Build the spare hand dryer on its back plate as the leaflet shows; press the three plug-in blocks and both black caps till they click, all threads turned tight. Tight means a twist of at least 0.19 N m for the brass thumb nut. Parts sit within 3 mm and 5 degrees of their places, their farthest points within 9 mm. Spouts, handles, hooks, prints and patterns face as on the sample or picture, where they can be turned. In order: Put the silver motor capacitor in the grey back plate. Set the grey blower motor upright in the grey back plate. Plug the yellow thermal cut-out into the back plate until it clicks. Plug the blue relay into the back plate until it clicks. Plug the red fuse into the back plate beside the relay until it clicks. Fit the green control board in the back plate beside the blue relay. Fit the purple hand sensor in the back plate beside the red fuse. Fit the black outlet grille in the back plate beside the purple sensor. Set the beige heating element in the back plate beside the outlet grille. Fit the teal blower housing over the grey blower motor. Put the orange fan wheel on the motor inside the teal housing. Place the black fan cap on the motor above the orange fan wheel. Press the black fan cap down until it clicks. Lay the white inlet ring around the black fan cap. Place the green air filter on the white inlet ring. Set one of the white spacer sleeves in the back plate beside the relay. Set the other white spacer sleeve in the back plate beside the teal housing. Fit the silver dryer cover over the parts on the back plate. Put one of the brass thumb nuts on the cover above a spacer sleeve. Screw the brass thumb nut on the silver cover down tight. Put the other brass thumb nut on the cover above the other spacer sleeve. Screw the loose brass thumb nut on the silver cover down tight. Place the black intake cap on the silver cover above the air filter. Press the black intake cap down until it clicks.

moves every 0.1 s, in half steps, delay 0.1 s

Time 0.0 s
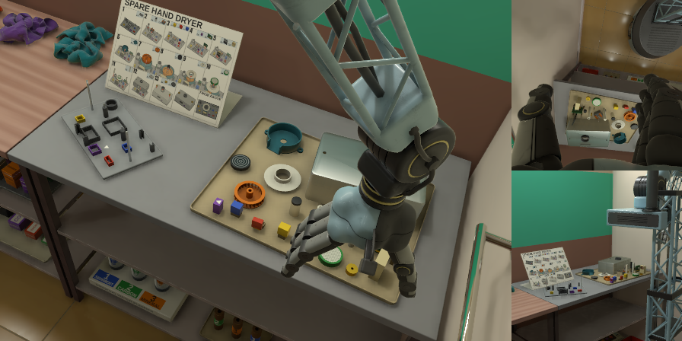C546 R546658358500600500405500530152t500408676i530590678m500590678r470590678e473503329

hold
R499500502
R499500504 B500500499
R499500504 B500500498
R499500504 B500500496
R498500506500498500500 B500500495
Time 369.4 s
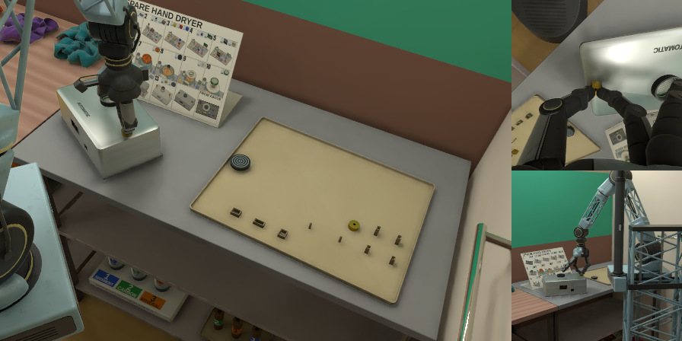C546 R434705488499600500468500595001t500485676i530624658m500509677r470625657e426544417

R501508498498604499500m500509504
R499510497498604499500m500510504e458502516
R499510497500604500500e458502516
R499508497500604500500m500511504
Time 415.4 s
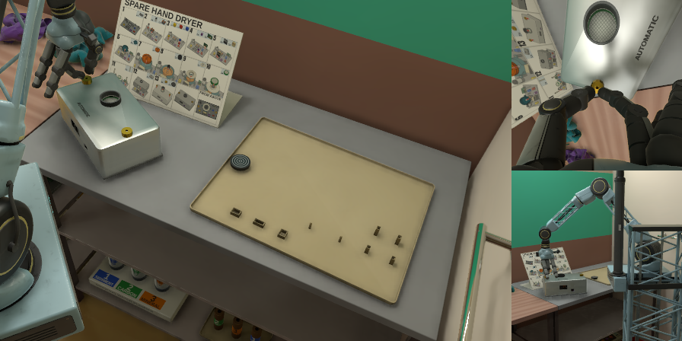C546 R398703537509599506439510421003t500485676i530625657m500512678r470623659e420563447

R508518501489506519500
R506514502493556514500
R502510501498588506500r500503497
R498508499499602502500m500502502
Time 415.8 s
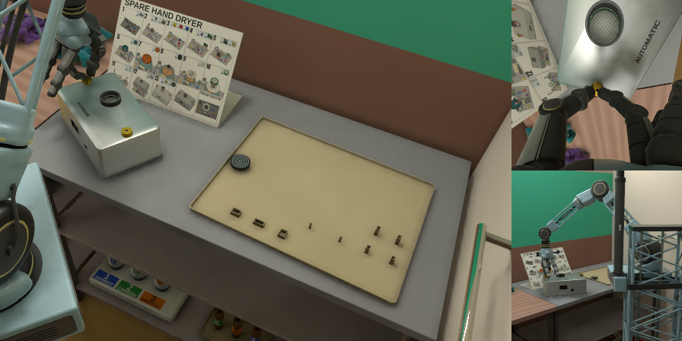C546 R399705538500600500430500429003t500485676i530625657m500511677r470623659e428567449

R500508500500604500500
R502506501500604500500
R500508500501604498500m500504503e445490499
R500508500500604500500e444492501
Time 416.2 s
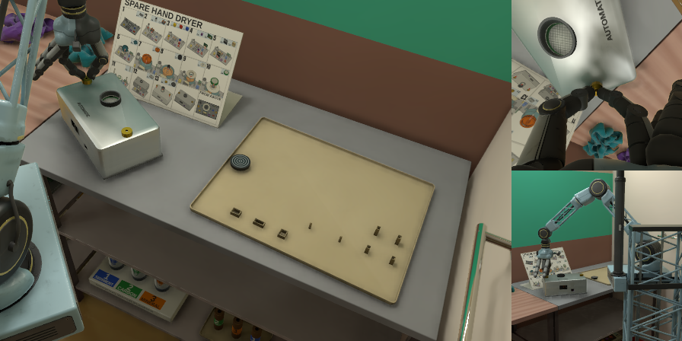C546 R399705537499600499400499493002t500485676i530625657m500510677r470623659e420565449

R500508500500604500500m500505504
R502508501500604500500m500506504
R502508501501604498500m500507504
R502508501499604497500
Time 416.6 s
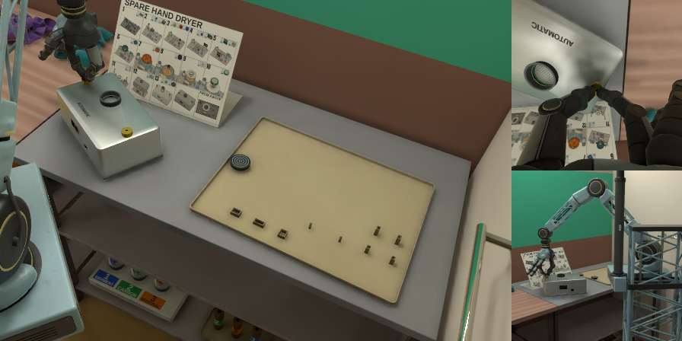C546 R399705538499600500420499560002t500485676i530625657m500510677r470623659e410563448

R502508501498604499500m500508504
R503508499500604500500m500509504
R501508498500604500500m500510504
R501508498499604497500
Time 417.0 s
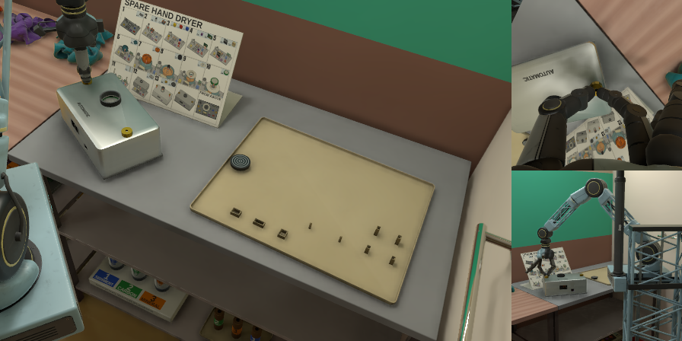C546 R399705538499600500480500598002t500485676i530625657m500510677r470623659e402562448

R500508500498602499500m500510504e445506503
R500508500500602500500m500510504
R501508498500604500500m500511504
R503508499498604499500
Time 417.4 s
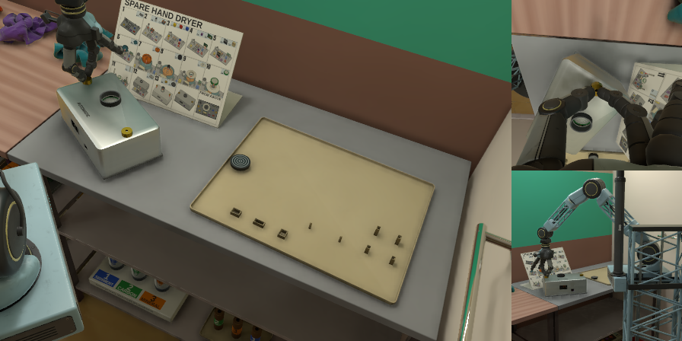C546 R398705538499600500549500587003t500485676i530625657m500511677r470623659e392563448

R503508499498604499500m500511504
R503508499498604499500
R501508498500604500500m500511505
R501508498500604500500m500511505e445516503
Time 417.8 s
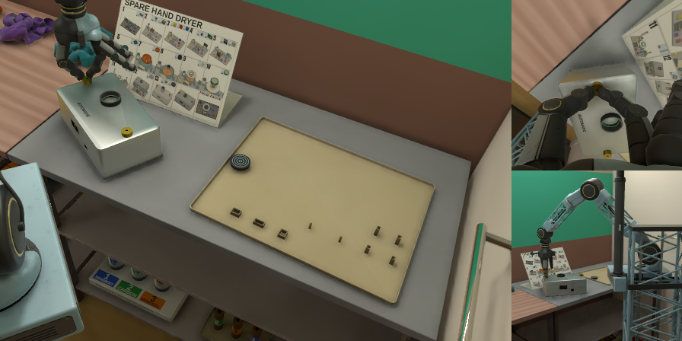C546 R398705538499600500594501533004t500485676i530625657m500512678r470623659e383564448

R501508498500604500500m500511505
R501510498498604499500
R501510496498604499500m500511504
R501510496498604499500
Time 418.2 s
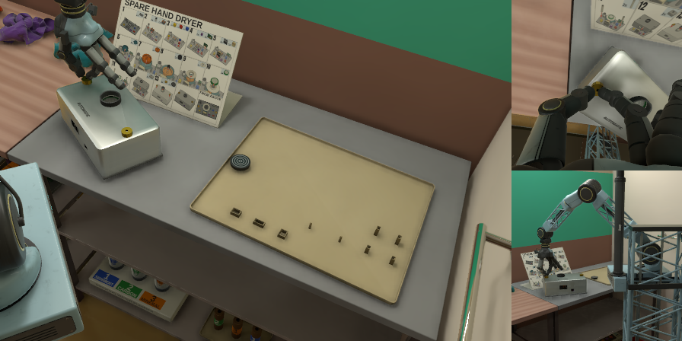C546 R399705538500600500593500462004t500485676i530625657m500512678r470623659e373567448

R499510496500602500500m500512504
R499504497500578500500
R499494496500540500500
R499492497m500512504
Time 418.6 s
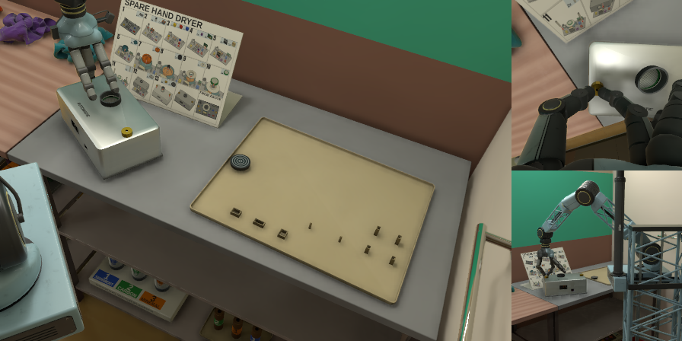C546 R399704538500600500555500416005t500485676i530625657m500513678r470623659e365570448

R501494496
Rm500496498
R500498500m500491497
Rm500490497
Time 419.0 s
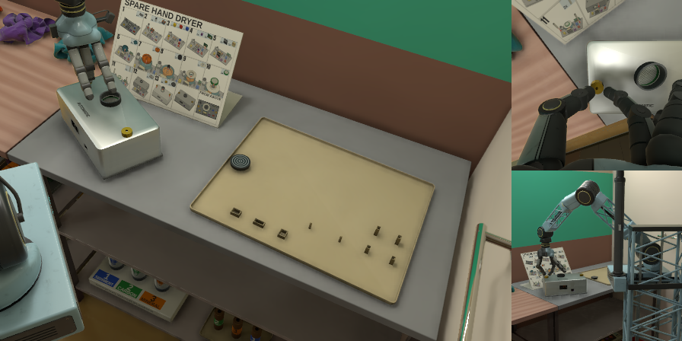C546 R399704538500600500553500415013t500485676i530625657m500521681r470623659e365570448

R500498500500476500500m500494498
R500500500500436500500e523490500
R502500501500408500500
R503500499500398500500
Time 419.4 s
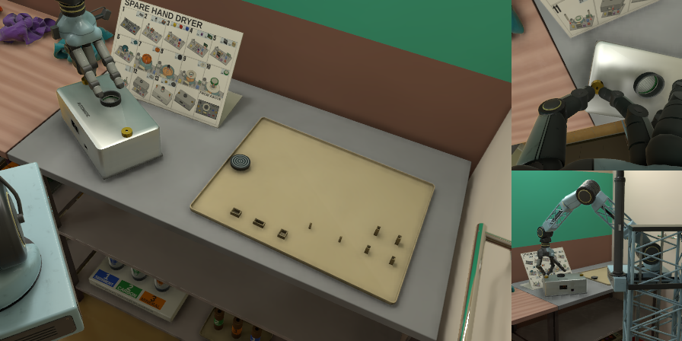C546 R399703538500600500575500434005t500485676i530625657m500513678r470623659e367569448

R501498498500398500500
R501498498500398500500
R500500500500398500500
R500500500500398500500
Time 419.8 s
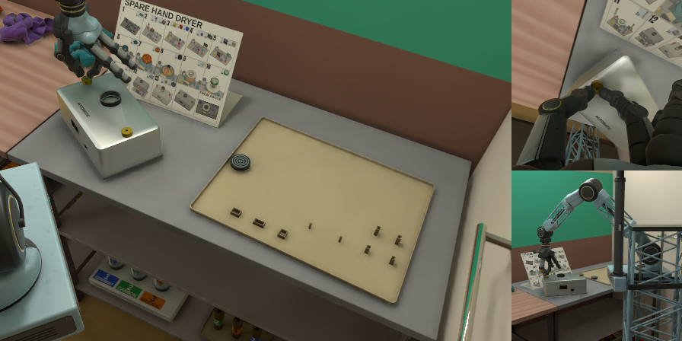C546 R399704538500600500600500501005t500485676i530625657m500513678r470623659e376565448

R501498498500398500500e541490498
R501498498500398500500
R500500500500398500500
R500500500499398502500
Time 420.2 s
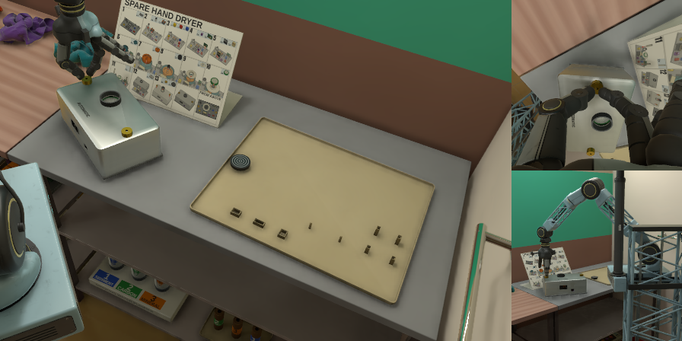C546 R399703538501600500574500567005t500485676i530625657m500513678r470623659e385563447

R501500498499398502500
R501498498500398500500
R501500498500398500500e538498501
R500500500500400500500
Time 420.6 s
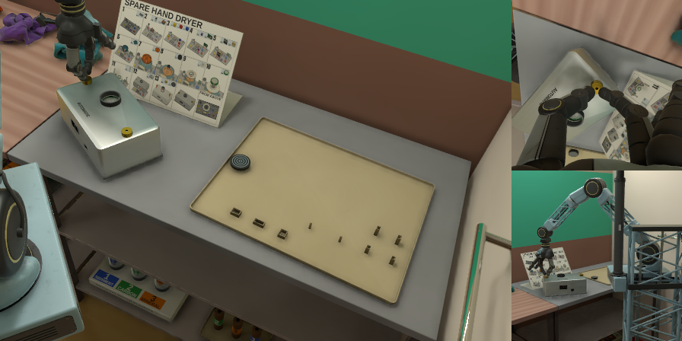C546 R399703538500600500510500600005t500485676i530625657m500513678r470623659e395562447

R502500501500400500500
R502500501500398500500
R501500498500398500500
R500500500500398500500
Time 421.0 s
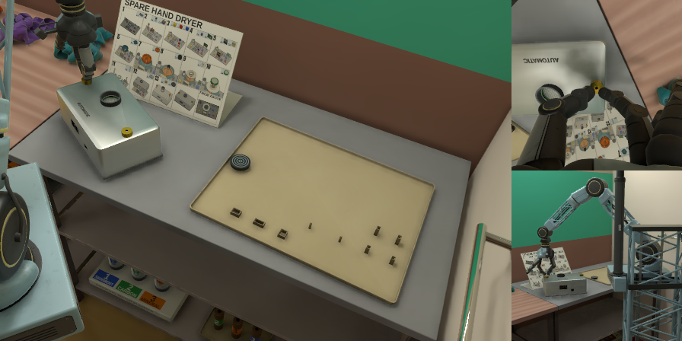C546 R399703538500600500441500581005t500485676i530625657m500513678r470623659e403562447

R500500500500398500500
R500500500499398502500e540506502
R501500498499398502500
R501500498500398500500
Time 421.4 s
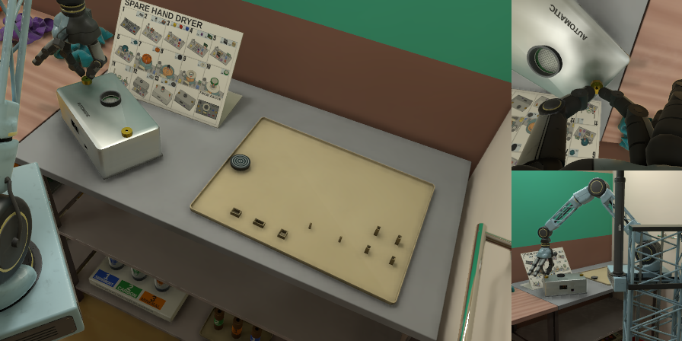C546 R399704538500600500402500521005t500485676i530625657m500513678r470623659e412562448

R503498499500398500500
R500498500500398500500
R500500500500398500500
R500502500500400500500
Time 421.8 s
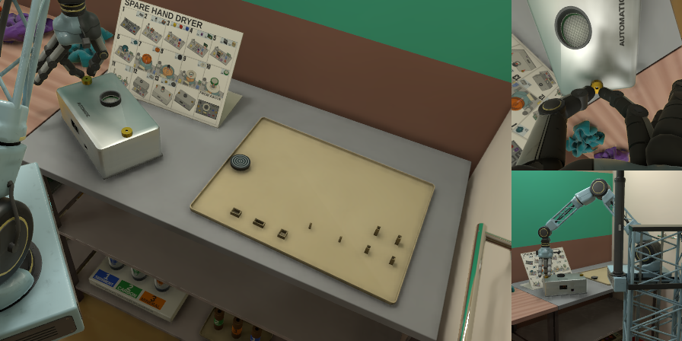C546 R399703538500600500413500450005t500485676i530625657m500513678r470623659e422564448

R502502501500408500500
R500508500500446500500
R501518498500496500500
R498516499500548500500
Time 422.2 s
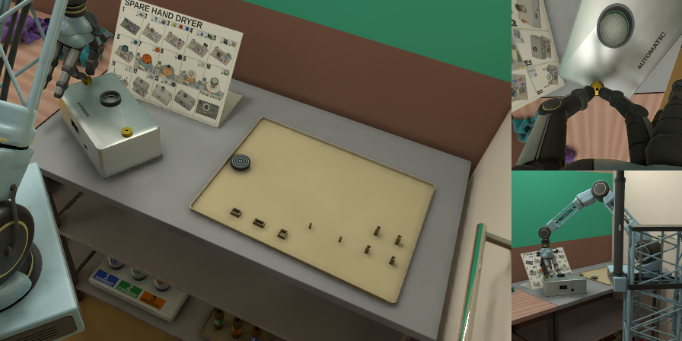C546 R399705538500600499449500414005t500485676i530625657m500513678r470623659e430567449

R500510500500582500500e457488501
R499508502500600500500
R501508503500604500500t500502499r500502498
R502508501500604500500t500505498i500496503m500496499r500499500
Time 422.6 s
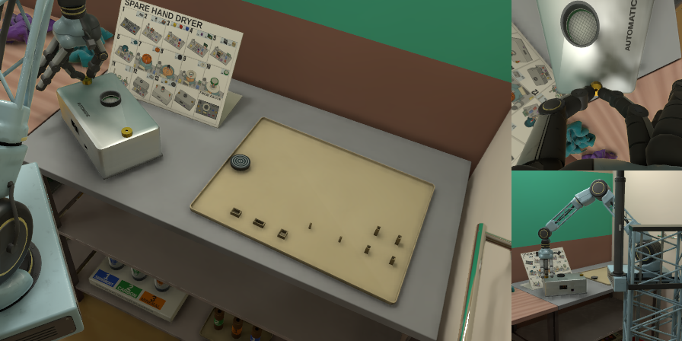C546 R398705537500600499411499455003t500485676i530625657m500511677r470623659e423565449

R502508501501604498500t500508497i500493506m500491497r500496504
R502508501501604498500t500508497i500493506m500490496r500493506
R502506501501604498500i500492506r500493505
R501504498500604500500t500504498i500492506m500496499r500492505
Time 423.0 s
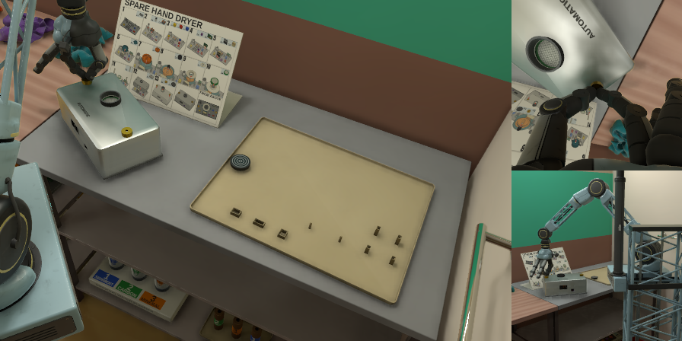C546 R399705538500600500403500525000t500488675i530618662m500508675r470617664e415564449

R498504499500604500500t500503499i500492506m500498500r500494505e449496500
R498504499500604500500i500492505r500492505
R498504499500604500500t500502499i500492505m500499500r500492505
R498504499500604500500t500501500i500494504m500500501r500495503
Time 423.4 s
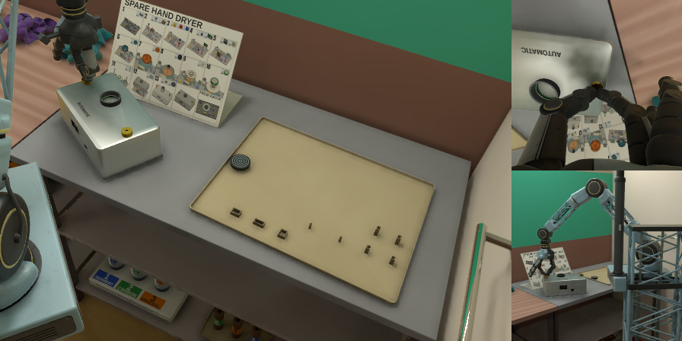C546 R399705538500600500444500583000t500488675i530608669m500507675r470607670e405563449

R498504499500602500500i500495503m500501501
R498504499500602500500i500498501r500501499e449504500
R500504500500604500500t500501500i500501499r500502498
R500504500500604500500i500505497m500502501r500504497
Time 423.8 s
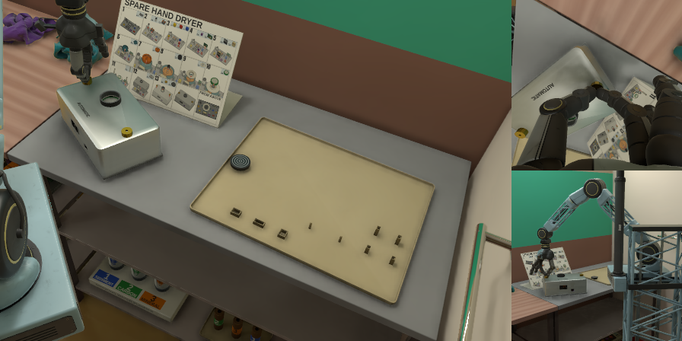C546 R399705538500600499512501599000t500488675i530603672m500508675r470604672e396563448

R500504500500604500500t500499500i500506496r500506496
R500504500500604500500i500507496m500503501r500507496
R498504499500604500500i500506496r500506496
R500504500500604500500t500502500m500500501
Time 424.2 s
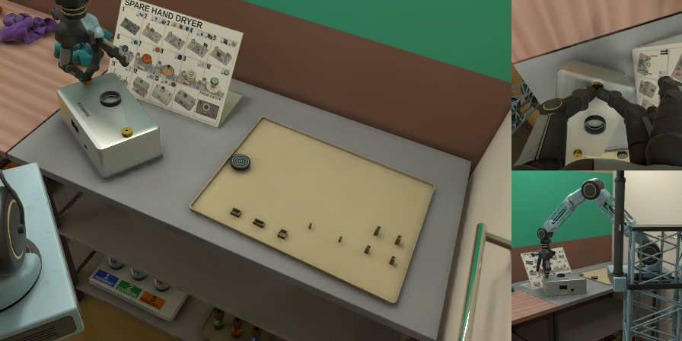C546 R399705538499600500575501567000t500487675i530611668m500508675r470611668e387564448

R500504500500604500500t500505499i500498501m500496500r500498501e444514503
R500504500500604500500t500506498i500494504m500493498r500492505
R498504499499604497500t500505498i500492505m500496499
R499506497498602499500t500503499i500492505m500498500r500492505
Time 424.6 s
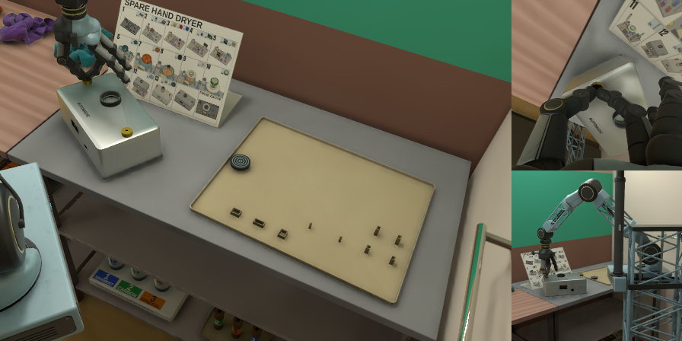C546 R399705538499600500600501500000t500488675i530609669m500508676r470608669e378566448

R501504498500602500500t500502499m500500501r500494503
R501504498500604500500t500499500i500499500m500501501r500499500
R498504499500604500500i500504497m500502501r500505497
R498500499500586500500t500499500i500509495m500503501r500510495
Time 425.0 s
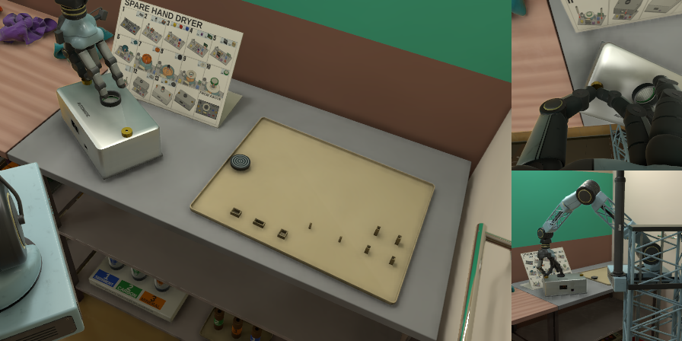C546 R399705538500600500576500434000t500487675i530603672m500508676r470602672e369569449

R498492499500548500500i500510494m500503502r500511494
R500488500i500508494r500508495
R502488501t500499501i500512490m500503502r500512490
Ri500512490r500511491
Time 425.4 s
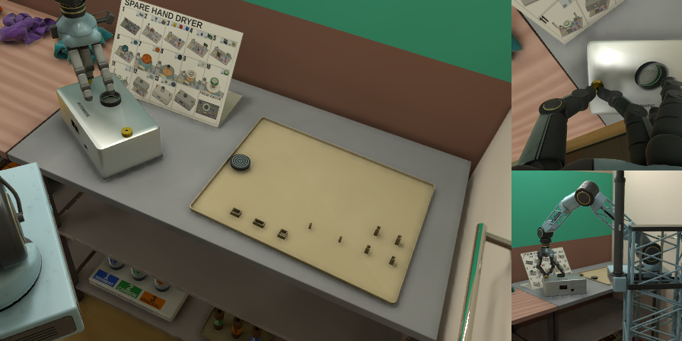C546 R399704538500600500553500415001t500487675i530614666m500511677r470614666e364570448

Ri500509493
Rt500499500
R500500500500482500500r500501499e500500500
R500500500500444500500
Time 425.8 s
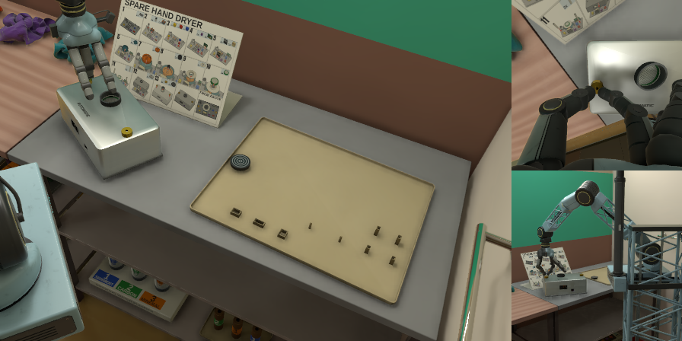C546 R399704538500600500554500416003t500486676i530625657m500512678r470624657e364570448

R500500500500412500500
R503498499500400500500
R501498498500398500500
R498498499500398500500
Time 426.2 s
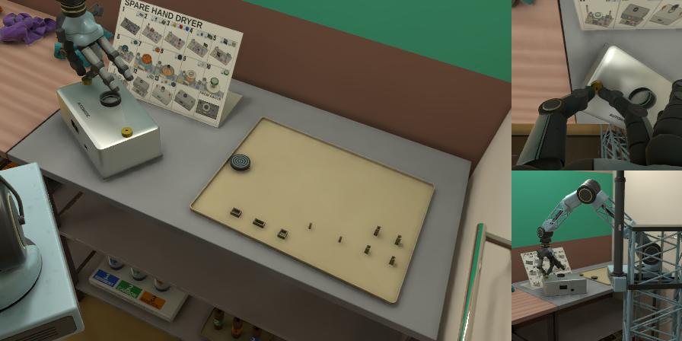C546 R399704538500600499592500461004t500485676i530624657m500512678r470624657e370568448

R500500500500398500500
R503500499502398501500e541488498
R501498498502398501500
R499498497500398500500
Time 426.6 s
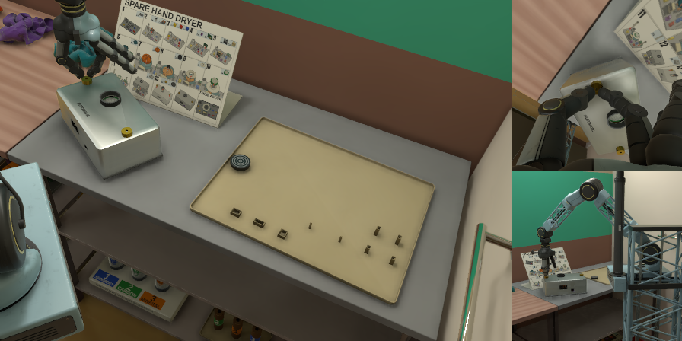C546 R399704538500600500594500533004t500485676i530624657m500512678r470625657e379564448

R500500500500398500500
R502500501500398500500
R501500498500398500500
R501498498500398500500
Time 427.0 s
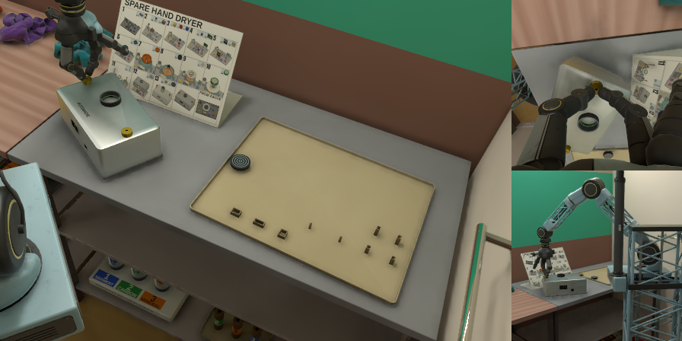C546 R399704538500600500548500588004t500485676i530624657m500512678r470625657e389562447

R500500500500398500500
R502500501500398500500e540498502
R501500498500398500500
R501500498500398500500
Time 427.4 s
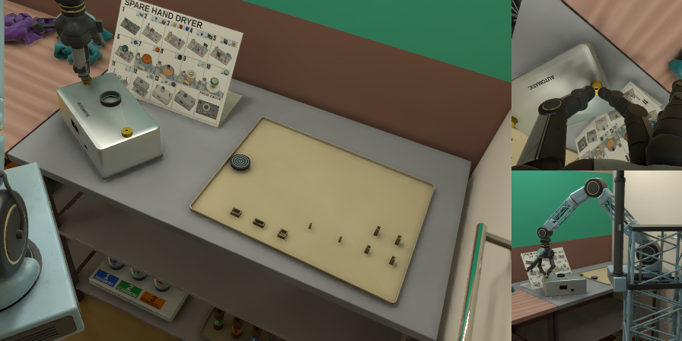C546 R399704538500600500477500597004t500485676i530624657m500512678r470625657e398562447

R503500499500400500500
R502500501500400500500
R500500500500398500500
R500500500500398500500e540506502
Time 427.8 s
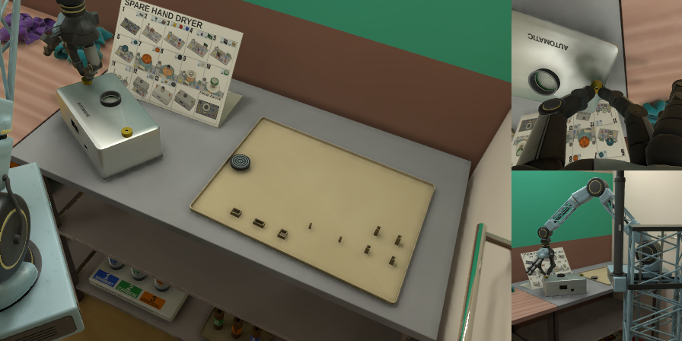C546 R399704538500600500418500558004t500485676i530624657m500512678r470625657e407562448

R501500498498398499500
R498500499498398499500
R500500500500398500500
R502498501499398502500
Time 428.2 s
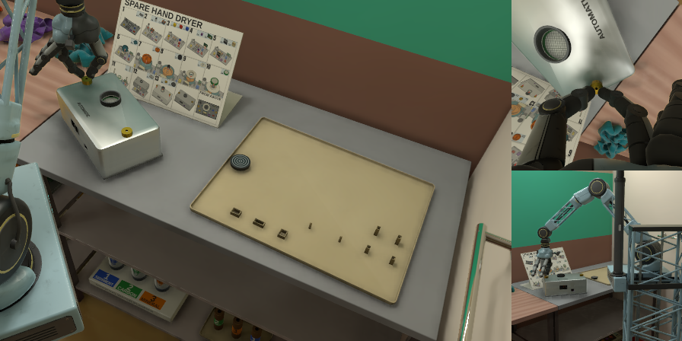C546 R398704538500600500401500488004t500485676i530624657m500512678r470625657e415563448

R501498498499398502500
R500500500500398500500e542512502
R501502498500402500500
R500508500500438500500
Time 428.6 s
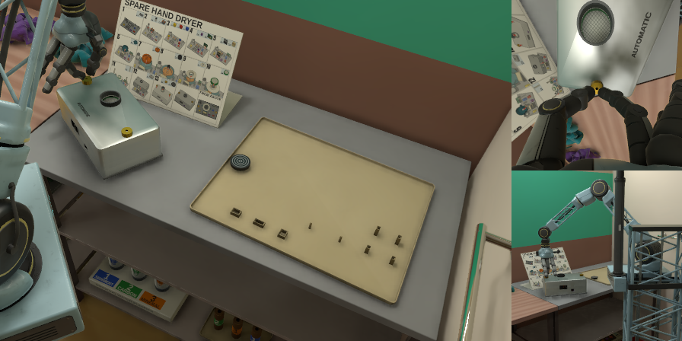C546 R399704538500600500434500425004t500485676i530624657m500512678r470625657e425565448

R500518500500486500500
R500516500500538500500
R498510499500578500500
R499510502500598500500
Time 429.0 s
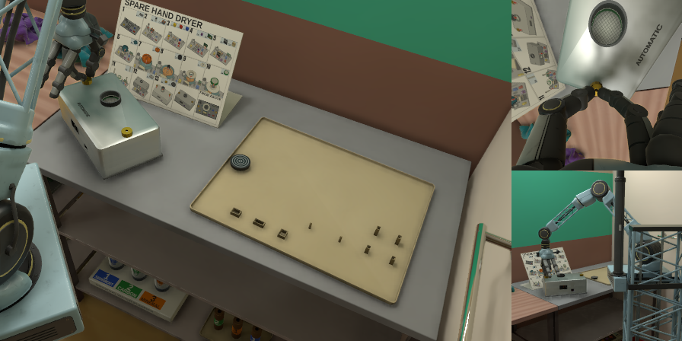C546 R399705537500600499435500424003t500485676i530624657m500511677r470625657e427567449

R499508502500604500500m500502502
R501508503500604500500m500503502e447490500
R501508503501604498500
R502508501501604498500m500504503
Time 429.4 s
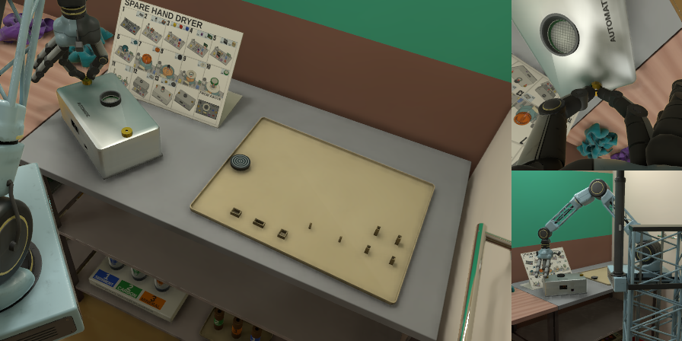C546 R398705537499600499401499485003t500485676i530624657m500511677r470625657e419565449

R502508501501604498500
R502508501500604500500m500505503
R502508501500606500500m500505503
R502508501501608498500m500506503
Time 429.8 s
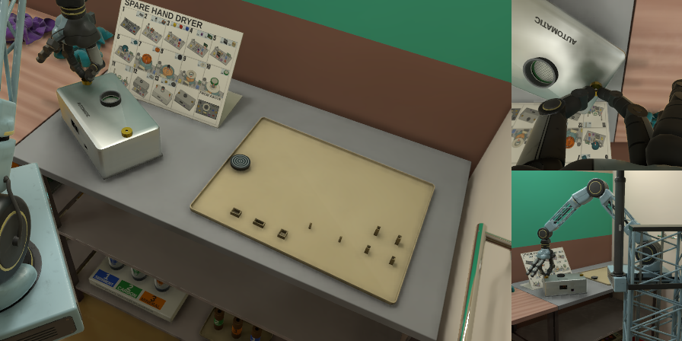C546 R398705538499600500416500554002t500485676i530624657m500510677r470625657e409563449

R503508499501606498500
R503508499498604499500m500507504e447502504
R503508499498606499500
R501508498498608499500m500507504
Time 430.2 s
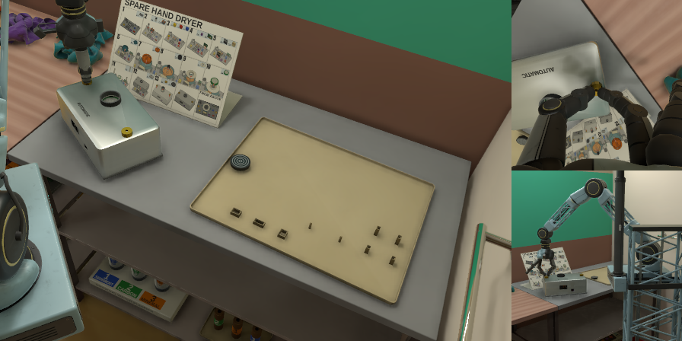C546 R399705538499600500474500597003t500485676i530624657m500511677r470625657e400562448

R501510498500608500500
R501510498500606500500m500508504
R501510498498604499500
R501510498498602499500
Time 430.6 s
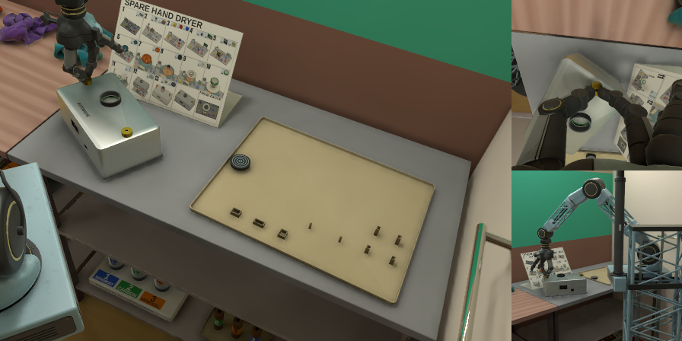C546 R399705538500600500547500588003t500485676i530624657m500511678r470625657e391563448

R501510498498604499500m500508504e447514506
R501510498500604500500e445516505
R501510498500604500500m500509504
R501510498498604499500
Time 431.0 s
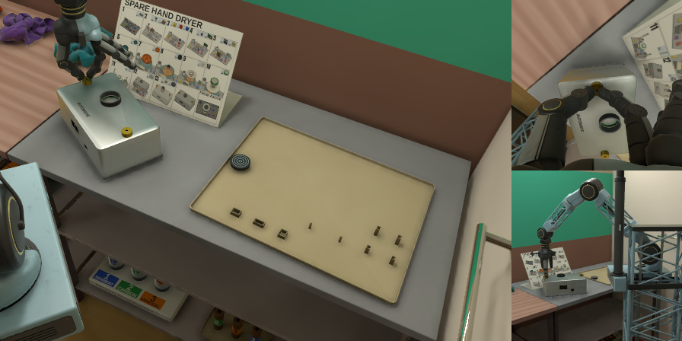C546 R399705538500600500593500536003t500485676i530624657m500512678r470625657e381564448

R501510498497604501500
R499510497499602502500
R499510497500602500500m500509503
R499510497500604500500e445526505
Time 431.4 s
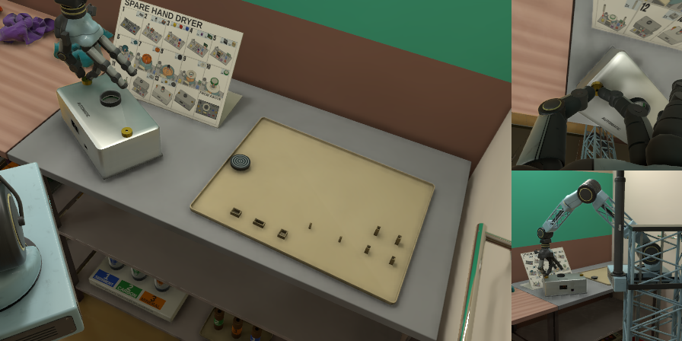C546 R399705538500600500594500466003t500485676i530624657m500512678r470625657e372567448

R498510499500604500500m500510504
R499506497499586502500
R499496497499548502500
R499492497
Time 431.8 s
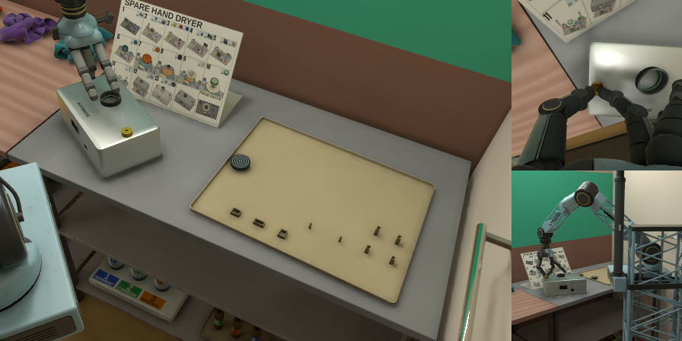C546 R399705538500600500555500417004t500485676i530624657m500513678r470625657e363571449

hold
Rm500499499
Rm500494497
Rm500493497
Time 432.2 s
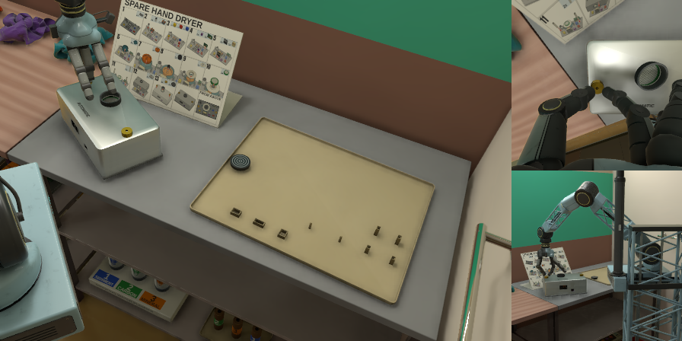C546 R399704538500600500553500415011t500485676i530624657m500519681r470625657e362571448

R500498500500482500500m500495498
R500498500500444500500m500497499
R503498499500412500500
R501498498500400500500
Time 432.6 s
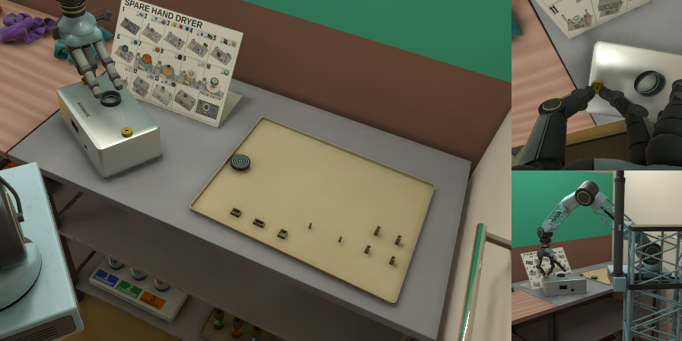C546 R399704538500600500572500431005t500485676i530624657m500513678r470625657e364570448

R500500500500398500500e541484498
R498500499500398500500
R500498500500398500500
R503498499502398501500
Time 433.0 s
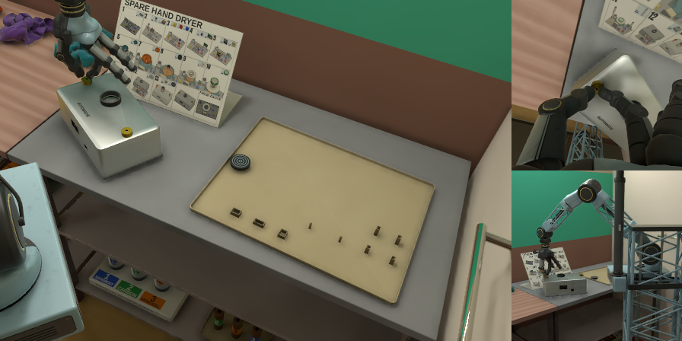C546 R398704538500600499600500497005t500485676i530624657m500513678r470625657e373566448

R500500500502398501500
R501500498500398500500e543490499
R501500498500398500500
R500500500500398500500
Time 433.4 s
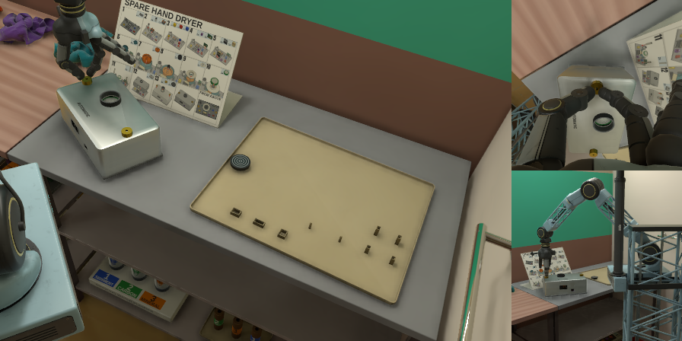C546 R399704538500600500576500564005t500485676i530624657m500513678r470625657e383564447

R500498500500398500500
R500498500500398500500
R501500498500398500500e540496502
R503500499499398502500
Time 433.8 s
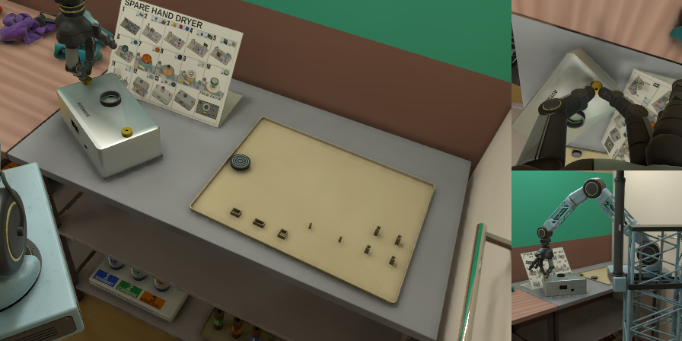C546 R398704538500600500514500599005t500485676i530624657m500513678r470625657e392562447

R501500498500398500500
R502500501500400500500
R501500498500400500500
R500500500500398500500
